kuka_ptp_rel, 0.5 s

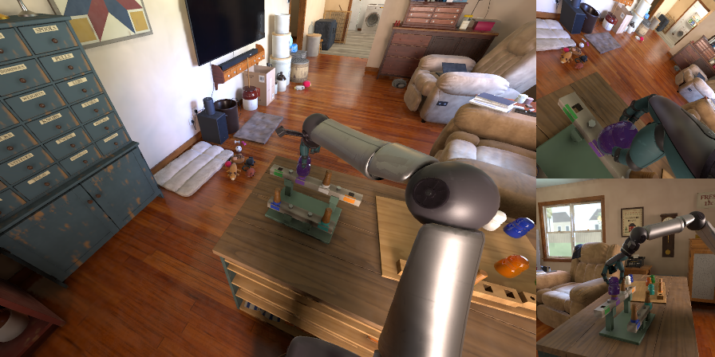R joints -9 43 38 67 -50 47 41, 650 322 232, 1 0 -100, 97 26 0, 40, tips 15 19 124, 24 73 125, 6 75 125, -10 43 56, -22 41 51. Torso joints 625. Base. Camera 18 189 735, 66 30 -69, 41 -91 0

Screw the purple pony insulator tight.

PTP_REL {A1 -16.48, A2 11.75, A3 -13.56, A4 -24.68, A5 0.74, A6 34.21, A7 36.20}
GRIP(27.5)
SET_thumb({thumb_x -2.7, thumb_y -30.8, thumb_z 8.6})
SET_index({index_x 1.6, index_y 14.7, index_z 3.9})
SET_middle({middle_x 0.1, middle_y 16.6, middle_z 4.9})
